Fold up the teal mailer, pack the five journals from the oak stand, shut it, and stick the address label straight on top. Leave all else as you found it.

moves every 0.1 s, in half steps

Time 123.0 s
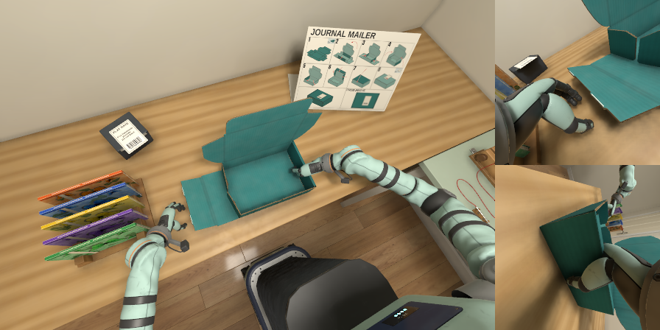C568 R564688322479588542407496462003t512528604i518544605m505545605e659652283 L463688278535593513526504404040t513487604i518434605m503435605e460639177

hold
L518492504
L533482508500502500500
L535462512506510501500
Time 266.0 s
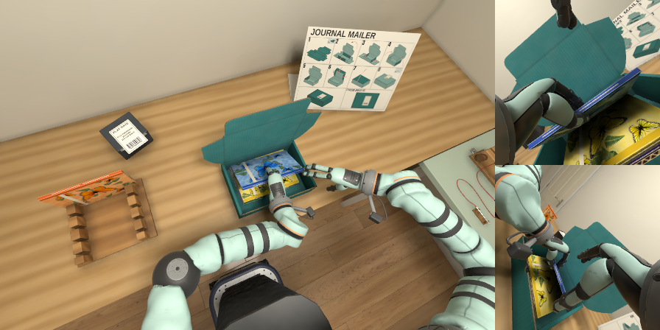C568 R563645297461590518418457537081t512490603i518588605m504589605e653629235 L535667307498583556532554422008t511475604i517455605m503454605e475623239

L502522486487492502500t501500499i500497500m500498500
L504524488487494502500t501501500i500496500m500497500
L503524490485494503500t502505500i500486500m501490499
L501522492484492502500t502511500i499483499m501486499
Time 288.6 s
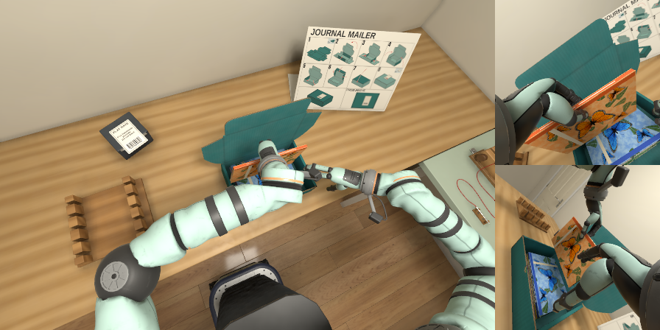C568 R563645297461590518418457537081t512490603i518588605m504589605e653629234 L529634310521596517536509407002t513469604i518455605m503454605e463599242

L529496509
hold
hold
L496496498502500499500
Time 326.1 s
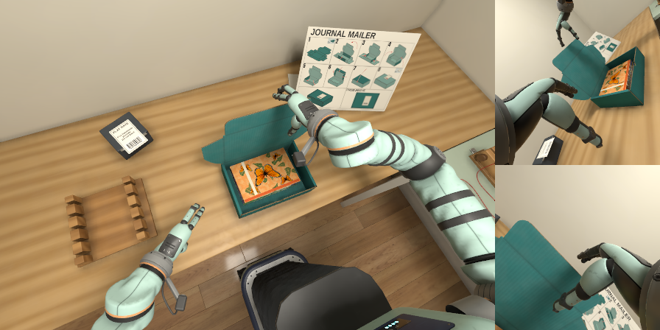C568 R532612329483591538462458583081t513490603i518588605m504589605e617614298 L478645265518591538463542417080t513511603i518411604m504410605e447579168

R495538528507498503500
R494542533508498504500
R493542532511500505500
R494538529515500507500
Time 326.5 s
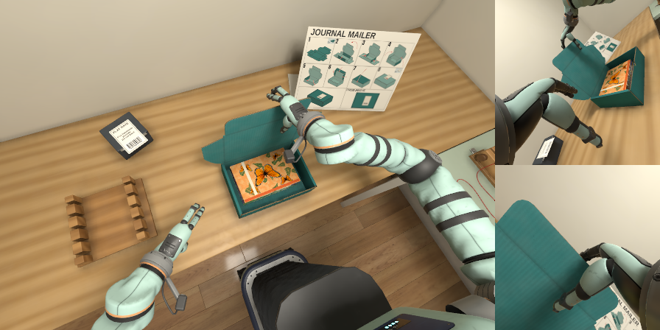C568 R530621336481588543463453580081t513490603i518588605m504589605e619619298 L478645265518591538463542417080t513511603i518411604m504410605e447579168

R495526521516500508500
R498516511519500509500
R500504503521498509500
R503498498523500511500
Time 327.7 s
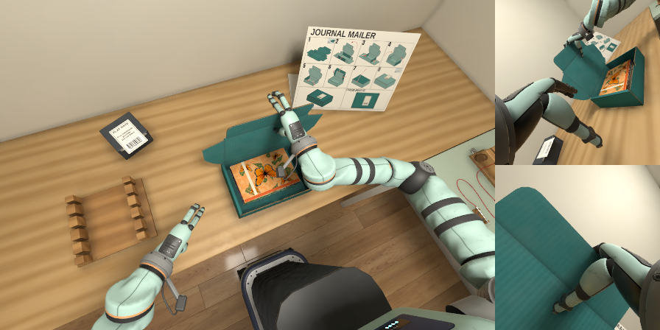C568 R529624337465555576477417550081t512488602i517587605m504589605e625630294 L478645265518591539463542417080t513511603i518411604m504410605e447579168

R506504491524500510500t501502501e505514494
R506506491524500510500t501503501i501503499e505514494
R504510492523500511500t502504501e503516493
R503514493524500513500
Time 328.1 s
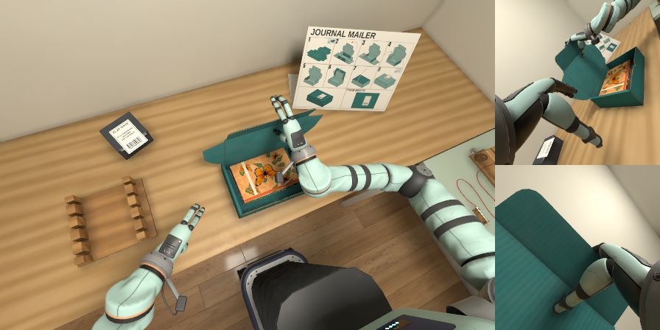C568 R530624335461540583483408536081t512488602i518592603m504589605e626633293 L478645265518591539463542417080t513511603i518411604m504410605e447579168

R504516495525500511500t502504501i500498501
R504518495524500510500i500496501
R505526494528500512500t502502501i500495502
R507538493529500514500t501501500i500495502
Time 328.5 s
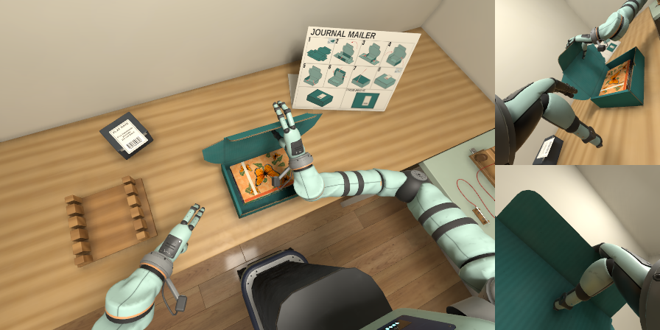C568 R531626333459521589491402519081t513491603i518592603m504589605e626638290 L478645265518591539463542417080t513511603i518411604m504410605e447580168

R504542492521500509500t500498500i499495502
R504542495513500505500
R503542500503502500500t499498500e491512491
R502536503496502498500
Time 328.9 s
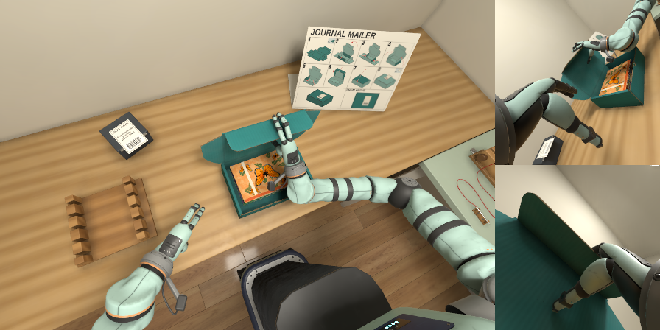C568 R531635332458511590495401510081t513489603i517588604m504589605e625643287 L478645265518591538463542417080t513511603i518411604m504410605e447580168

R502498503500500500500
R504456502
R502442506493502497500
R502446506483502493500
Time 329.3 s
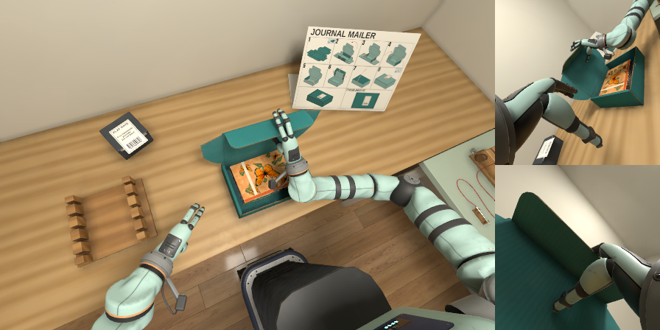C568 R531630333458514590494401513081t513490603i517587605m504589605e626641289 L478645265518591538463542417080t513511603i518411604m504410605e447579168

R515452490481500491500e518474514
R528460468487500495500i500501500e529484509
R541468451493500497500i500502499
R549476441
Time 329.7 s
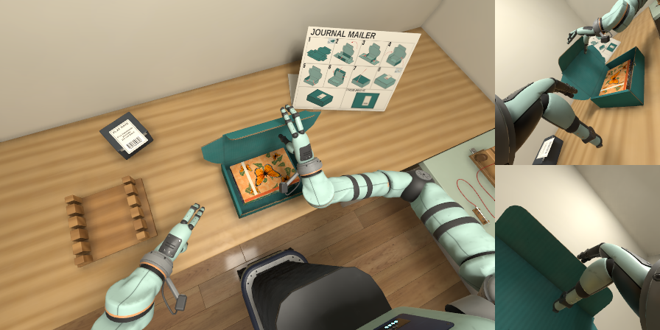C568 R536622327459526588489403523081t513489603i517587605m504589605e632638291 L478645265518591538463542417080t513511603i518411604m504410605e447579167

R545480443
R536484455e523508491
R521490475
hold
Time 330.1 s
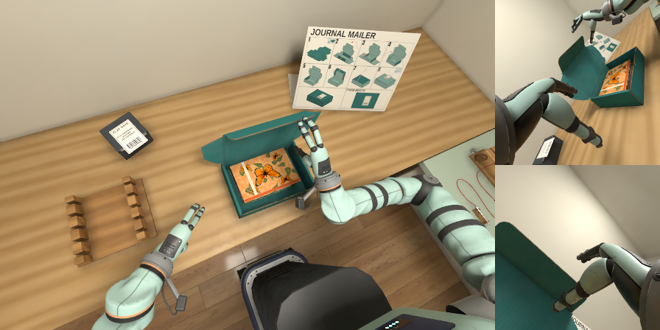C568 R544619317459525588489403523081t513489603i517585605m504589605e638640289 L478645265518591538463542417080t513511603i518411604m504410605e447579168

R502498499
hold
hold
hold
R504496499
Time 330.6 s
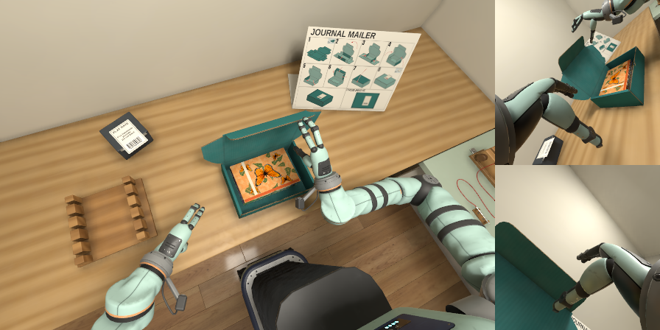C568 R544619317459525588489403523081t513489603i517585605m504589605e637640289 L478645265518591538463542417080t513511603i518411604m504410605e447579168

hold
R504498499
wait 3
L502496503
L500496514502496499500
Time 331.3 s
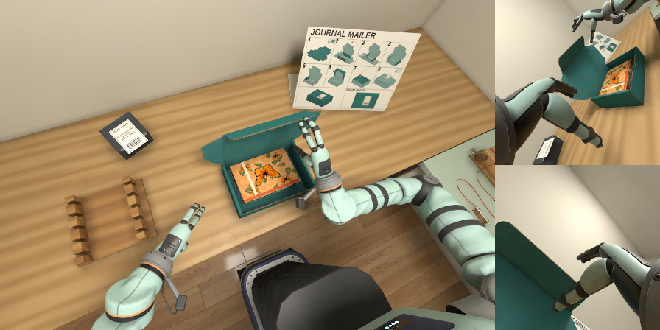C568 R544619317459525588489403523081t513489603i517585605m504589605e638640289 L478645265518591538463542417080t513511603i518411604m504410605e447579168

L499494530500494497500
L499494543501490494500
L502494555501486492500
L504496561501484487500
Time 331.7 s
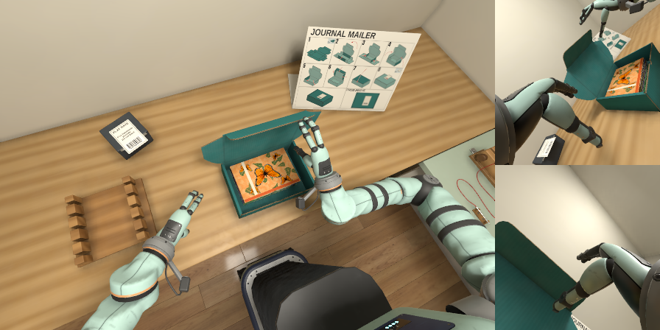C568 R544619317459525588489403523081t513489603i517585605m504589605e638640289 L477645275519590540472544415080t513511603i518411604m504410605e445583175

L505498565499480481500e487552544
Re500502500 L505502563496476473500e489570540
L503506557494476467500e492586530
L498506546492476461500e497592520
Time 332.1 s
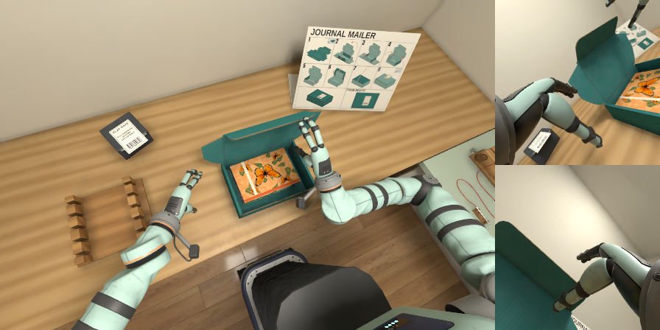C568 R544619318459525588489403523081t513489603i517585605m504589605e638640288 L478646289530586541494544411080t513511603i518411604m504410605e442596184

L490508531490474455500e502596506
L481510518491476453500e507598493
L472508505491478453500e513592484
L467508494493480456500e515580477
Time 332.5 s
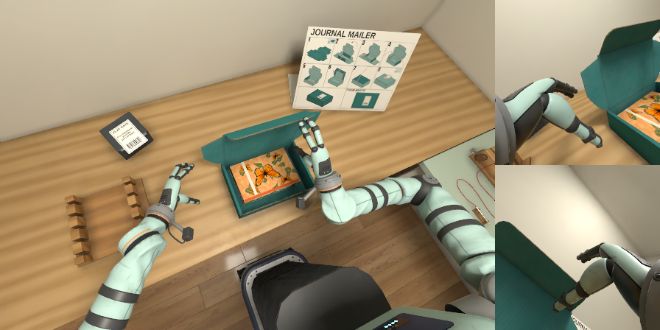C568 R544619317459525588489403523081t513489603i517585605m504589605e638640289 L475648294552575542525533409080t513511603i518411604m504410605e444616182

L466506487497484461500e516566474
L470504485498488470500e515552477
L476500487499492481500e513534484
L490498493500496490500
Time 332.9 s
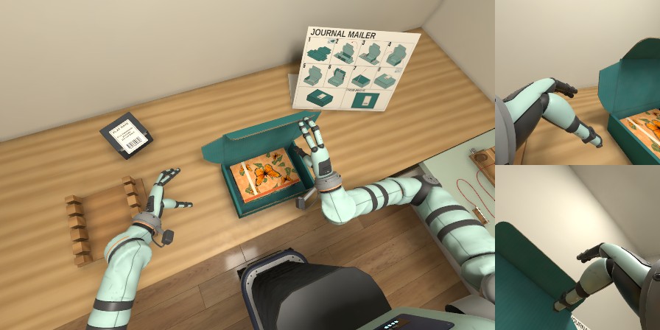C568 R544619317459525588489403523081t513489603i517585605m504589605e638640288 L468649291564562546540524412080t513511603i518411604m504410605e447627177

L499498496
hold
hold
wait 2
L504496499
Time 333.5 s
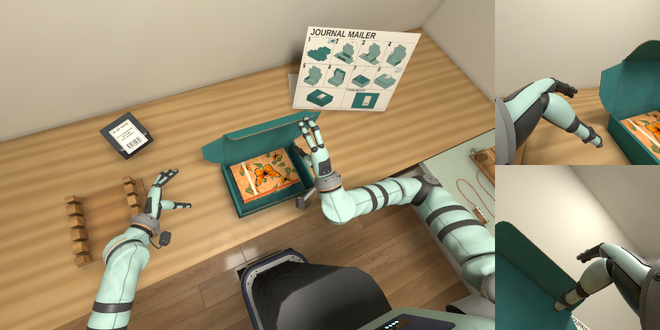C568 R544619317459525588489403523081t513489603i517585605m504589605e638640288 L467649291565561546541523412080t513511603i518411604m504410605e447628176

L506496501
L504496499
hold
hold
R518498504492500499500 L505496504
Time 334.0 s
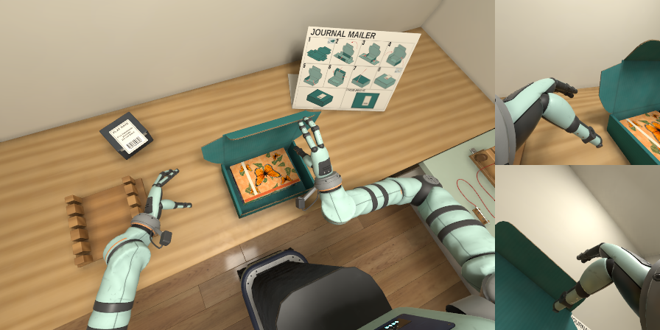C568 R544619317459525588489403523081t513489603i517585605m504589605e638640288 L468649291565561546541523412080t513511603i518411604m504410605e447628177

R537500511480498497500 L507496510
R552502517473498497500e549486500 L510498515
R559504522466498497500e558480498 L512498516
R561504520462498495500e561474496 L511498519
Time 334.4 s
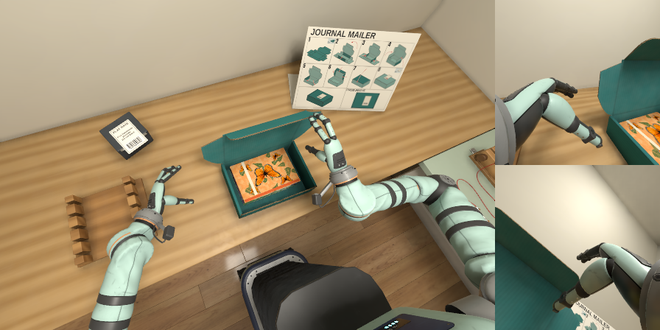C568 R554621321459543580486410542081t513489603i517585605m504589605e648638288 L469649294565561546541523412080t513511603i518411604m504410605e447628180

R563502519464498494500e563468495 L510498517500498500500
R561504520464498494500e564462494 L510498517
R562504522464498494500e563452492 L508498519
R562504522464498494500e565444488 L508500519
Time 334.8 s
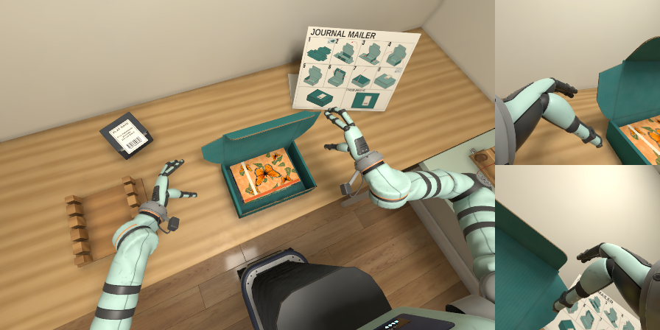C568 R567623326460566564481426564081t513489603i517585605m504589605e663629286 L471649299565561546542523412080t513511603i518411604m504410605e448629184

R562506522464498494500e563438485 L510498517
R561506523464498494500 L510498517
R561506523462498495500 L510500517
R559506522462496495500 L507498517
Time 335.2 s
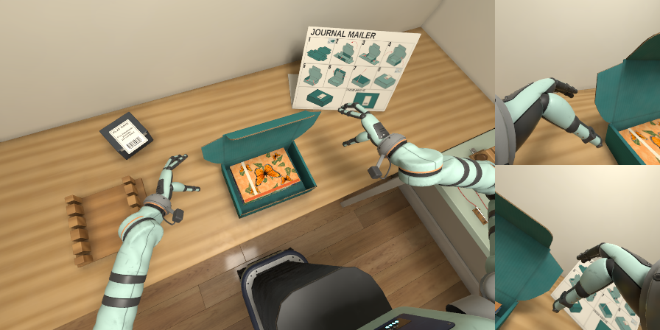C568 R581626331462583542476448582081t513489603i517585605m504589605e676615282 L473650303565561546542523412080t513511603i518411604m504410605e449631189

R556508524464496498500 L507498517
R536518531467494506500 L510498517
R513530535472492515500 L508500519
R489540537479492525500 L508500519
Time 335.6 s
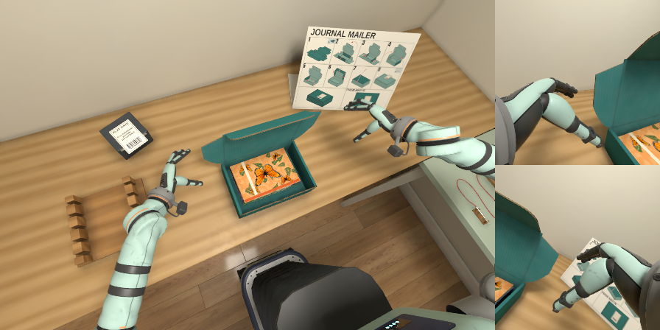C568 R588631337457589518473469591081t513489603i517585605m504589605e682608279 L474650308565561546542523412080t513511603i518411604m504410605e450632193

R474548536483490532500 L508498519
R467550536487490534500 L507498517
R466550534487492534500 L509498516
R464550533487492534500 L509498516
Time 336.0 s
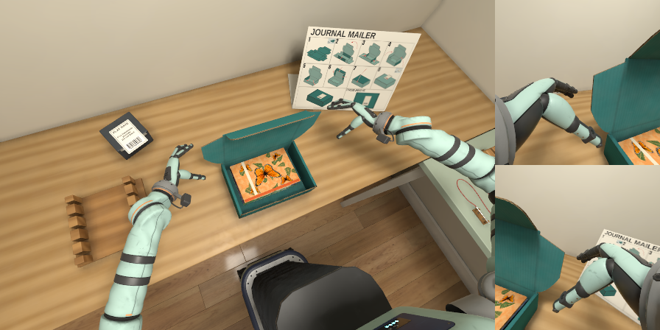C568 R581641345436577503473474593081t513489603i517585605m504589605e677619281 L476651312565561546542523412080t513511603i518411604m504410605e451633198

R464550533488490531500 L509498516
R468542528490492527500 L508498514
R476530522493496522500 L505498511
R487516509496498512500e479516508
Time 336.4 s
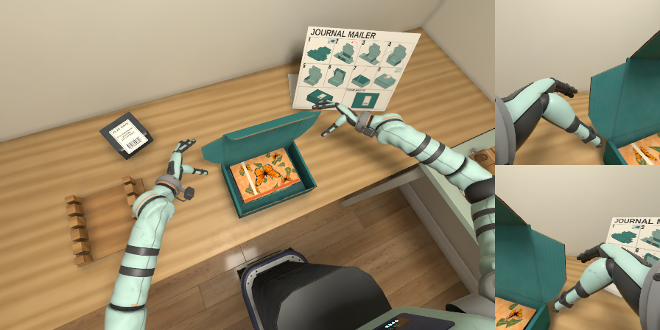C568 R573650352421561493473477593081t513489603i517585605m504589605e669626284 L477651316565561546542523412080t513511603i518411604m504410605e452634201

R496504501 L502496499
hold
hold
hold
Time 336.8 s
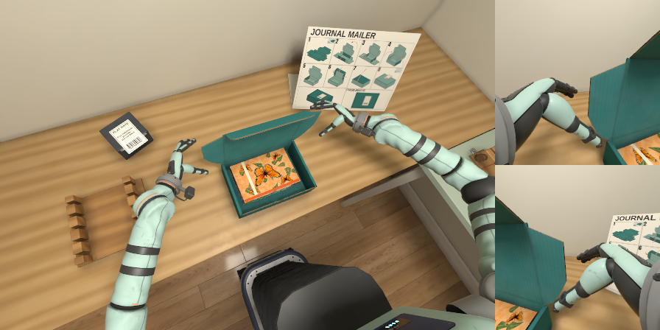C568 R573651352420560492473477593081t513489603i517585605m504589605e668626284 L477651316564561546542523412080t513511603i518411604m504410605e453634202

hold
R498498497 L499498498
hold
R498496497
hold
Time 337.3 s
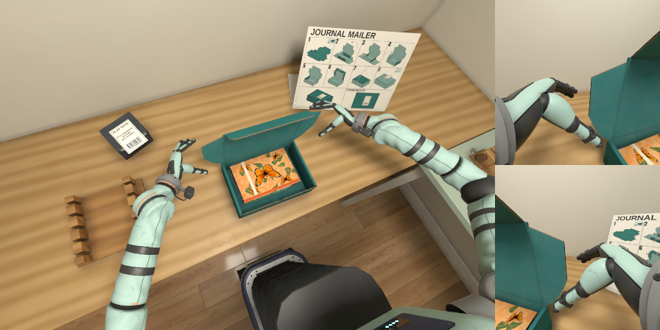C568 R572651352421560492473477593081t513489603i517585605m504589605e668626284 L477651316564561546542523412080t513511603i518411604m504410605e453634202

L500498497
hold
R487496492 L514496502
R464496484 L538496512
R448498478 L556496519
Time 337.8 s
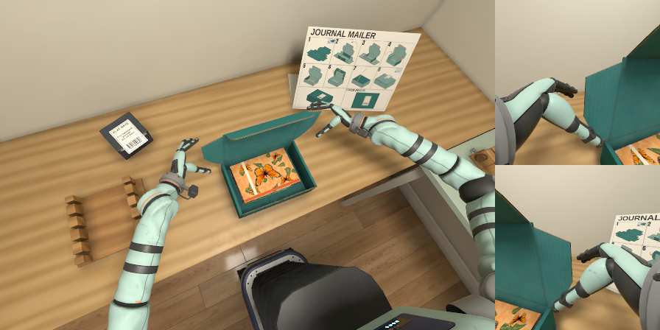C568 R568651351421560492473477593081t513489603i517585605m504589605e666626285 L481651317564561546542523412080t513511603i518411604m504410605e454635203

R442496477500502500500 L561496523
R452496470497508500500 L553498509498494497500
R476496463492520503500 L540496487497480492500
R494494460491530504500 L530492474496470491500
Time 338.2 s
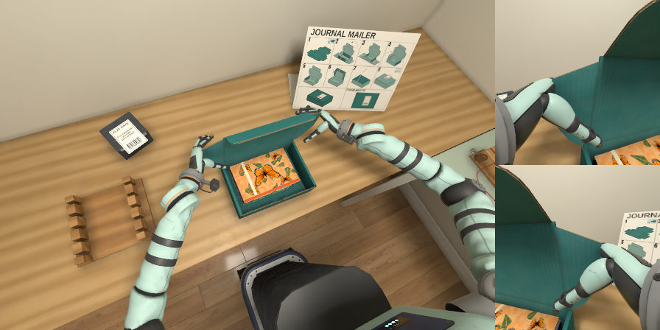C568 R559651345420559496480480596081t513489603i517585605m504589605e661636283 L491652320563559550548520415080t513511603i518411604m504410605e459642206

R490494458491532504500 L533492474496468491500
R484496460491532504500 L538494481496468491500
R483498466491534504500 L536496485496466491500
R481498470493534505500 L534496488497466492500
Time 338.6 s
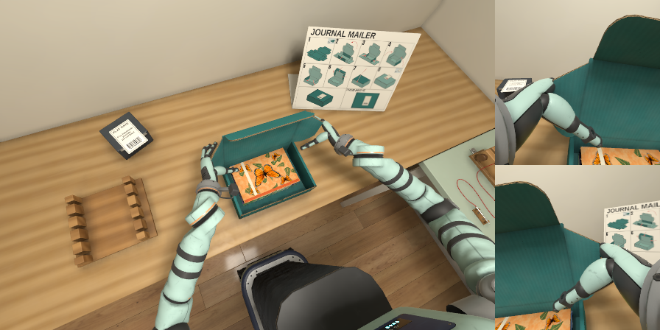C568 R558650338418555512506488599081t513489603i517585605m504589605e654653274 L497650315555555563569512429080t513511603i518411604m504410605e470656204

R475496471493534505500 L534496493497466492500
R470496475493534507500 L536496499499466491500
R469496480496534508500e420540474 L537496503501466492500
R468496483496530508500 L531494505501468492500
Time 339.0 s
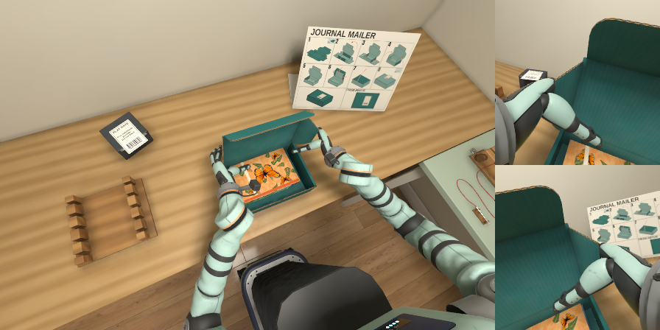C568 R553649334420551531533494594081t513489603i517586605m504589605e639664266 L504650315541551575586506449080t513511603i518411604m504410605e488666208

R471496486496524505500i501504499 L526494506503474493500e562514522
R489496491497514502500 L513494498502484496500
R517494493497504500500 L490494483498494497500i502505502
R549494490496500498500i502498501 L469494463i502505502
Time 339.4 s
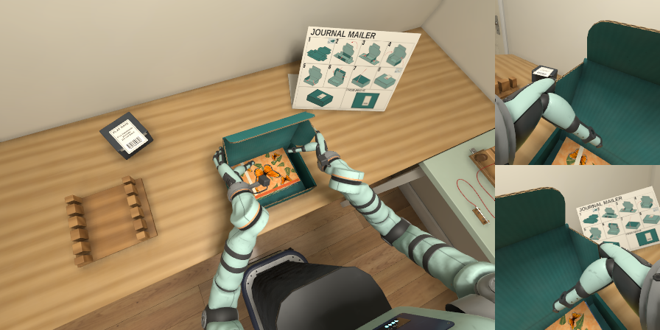C568 R553649333423549540545498589081t513489603i518590604m504589605e631667262 L504649315533549581592501462080t513511603i518410604m504410605e496668210

R570498482 L457496442
R574498487500492497500e579496490 L449496443498508504500i500499500e447500447
R565496505501480494500 L445496461496520505500e418480453
R554496521501470492500 L444496481497530507500
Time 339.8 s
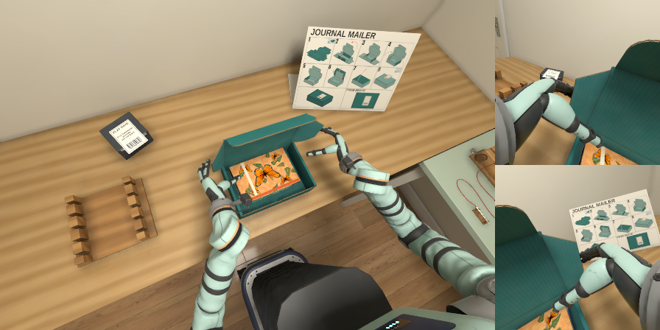C568 R568648331421551534538497592081t513489603i518589604m504589605e648665261 L494648304537551577589503455080t513511603i518411604m504410605e485668198

R548494530504466492500 L445494492496534508500
R541492530503468493500i499500500 L450492496497532507500
R533492523501472494500 L460490496499526506500
R524492513502482496500 L472492495500518503500
